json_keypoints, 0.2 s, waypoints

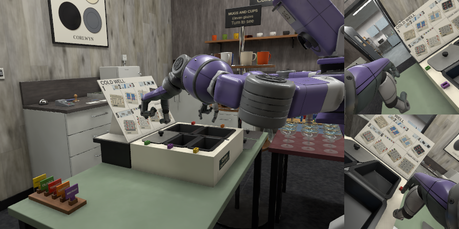R 628 -146 155, 17 3 -99, 97 18 17, 33, tips 15 14 125, 15 80 125, 6 43 75, -10 40 66. L 581 355 242, 17 1 -99, -98 -9 -17, 29, tips 16 -16 107, 16 -78 107, 6 -43 74, -10 -40 66. Base. Camera 69 989 426, 56 -81 -19, -83 -56 -2
{"right": {"points": [608.1, -149.6, 273.2, 602.5, -150.6, 150.5, 653.5, -141.4, 159.4], "thumb": [14.8, 13.8, 124.7], "index": [15.3, 79.5, 125.1], "middle": [6.3, 43.1, 74.6], "ring": [-9.9, 40.3, 66.0]}, "left": {"points": [560.6, 353.7, 359.9, 556.9, 353.3, 237.5, 605.0, 357.7, 245.8], "thumb": [16.2, -16.4, 106.7], "index": [16.0, -77.5, 107.4], "middle": [5.8, -43.2, 74.0], "ring": [-9.8, -40.0, 65.5]}, "base": [0.0, 0.0, 0.000]}

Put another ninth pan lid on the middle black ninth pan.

{"right": {"points": [593.7, -197.9, 260.2, 587.9, -198.9, 137.5, 639.0, -189.8, 146.3], "thumb": [14.7, 13.9, 124.7], "middle": [6.3, 43.1, 74.7], "ring": [-9.9, 40.3, 66.1]}, "left": {"points": [560.5, 353.5, 360.1, 556.9, 353.2, 237.7, 604.9, 357.7, 246.1], "thumb": [15.9, -15.8, 106.7], "index": [15.9, -77.3, 107.2], "middle": [5.8, -43.6, 73.5], "ring": [-9.8, -40.0, 65.6]}, "base": [-0.1, -0.1, 0.000]}
